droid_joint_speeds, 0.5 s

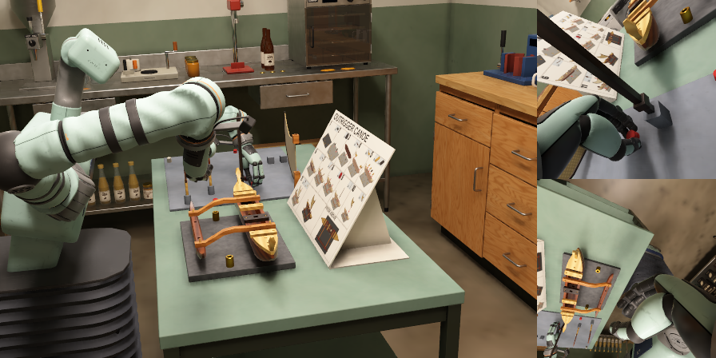R joints 66 124 -41 91 -59 123 -94, 404 -385 319, 31 93 -20, -42 -5 -90, 20, tips 13 23 105, 20 55 105, 5 56 105. L joints 69 77 -50 95 123 -66 -13, 578 262 38, 0 0 -100, -51 86 0, 7, tips 13 -30 104, 20 -49 105, 6 -49 105. Torso joints 132. Base. Camera 329 -1427 626, 16 93 -32, 98 -19 -5

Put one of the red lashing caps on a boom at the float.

[0.00, 0.00, 0.00, 0.00, 0.00, 0.00, 0.00, 0.75, 0.000, 0.000, 0.000, 0.000, 0.000, 0.000, 0.000, 0.000, 0.000, 0.02, 0.01, 0.01, 0.00, 0.02, -0.03, 0.02, 1.00, 0.000, 0.000, 0.000, 0.000, 0.000, 0.000, 0.000, 0.000, 0.000, 0.000, 0.000, 0.000, 0.000]
